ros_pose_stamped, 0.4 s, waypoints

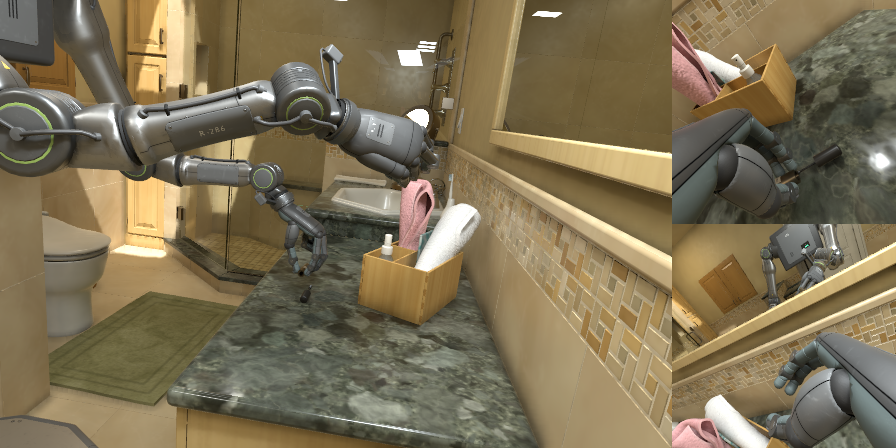R 844 88 384, 16 88 -44, 98 -18 -1, 33, tips 18 30 148, 28 81 149, 8 81 149, -12 48 79, -26 47 71. L 638 389 60, 1 -5 -100, -100 -1 -1, 13, tips 18 -39 148, 28 -69 150, 7 -71 149, -12 -51 67, -26 -49 61. Camera 831 -727 453, -11 97 -23, 99 13 10
right_pose: {position: {x: 0.8438, y: 0.0877, z: 0.3836}, orientation: {x: -0.653, y: -0.541, z: -0.406, w: 0.341}}
right_gripper: {position: 0.0333}
right_thumb: {thumb_x: 0.0179, thumb_y: 0.0301, thumb_z: 0.1480}
right_index: {index_x: 0.0280, index_y: 0.0810, index_z: 0.1492}
right_middle: {middle_x: 0.0078, middle_y: 0.0814, middle_z: 0.1490}
right_ring: {ring_x: -0.0119, ring_y: 0.0483, ring_z: 0.0788}
right_little: {little_x: -0.0258, little_y: 0.0467, little_z: 0.0710}
left_pose: {position: {x: 0.6381, y: 0.3894, z: 0.0599}, orientation: {x: 0.709, y: -0.705, z: 0.022, w: 0.013}}
left_gripper: {position: 0.0126}
left_thumb: {thumb_x: 0.0177, thumb_y: -0.0394, thumb_z: 0.1480}
left_index: {index_x: 0.0283, index_y: -0.0689, index_z: 0.1498}
left_middle: {middle_x: 0.0075, middle_y: -0.0706, middle_z: 0.1489}
left_ring: {ring_x: -0.0118, ring_y: -0.0507, ring_z: 0.0672}
left_little: {little_x: -0.0259, little_y: -0.0493, little_z: 0.0611}

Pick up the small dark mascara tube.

right_pose: {position: {x: 0.8441, y: 0.0873, z: 0.3833}, orientation: {x: -0.653, y: -0.541, z: -0.406, w: 0.341}}
right_thumb: {thumb_x: 0.0181, thumb_y: 0.0300, thumb_z: 0.1481}
right_index: {index_x: 0.0280, index_y: 0.0804, index_z: 0.1494}
right_middle: {middle_x: 0.0077, middle_y: 0.0809, middle_z: 0.1491}
right_ring: {ring_x: -0.0120, ring_y: 0.0484, ring_z: 0.0789}
right_little: {little_x: -0.0254, little_y: 0.0467, little_z: 0.0713}
left_pose: {position: {x: 0.7267, y: 0.3113, z: 0.1611}, orientation: {x: 0.805, y: -0.548, z: 0.218, w: 0.064}}
left_gripper: {position: 0.0000}
left_thumb: {thumb_x: 0.0198, thumb_y: -0.0562, thumb_z: 0.1428}
left_index: {index_x: 0.0265, index_y: -0.0597, index_z: 0.1468}
left_middle: {middle_x: 0.0066, middle_y: -0.0638, middle_z: 0.1462}
left_ring: {ring_x: -0.0119, ring_y: -0.0511, ring_z: 0.0671}
left_little: {little_x: -0.0251, little_y: -0.0484, little_z: 0.0618}
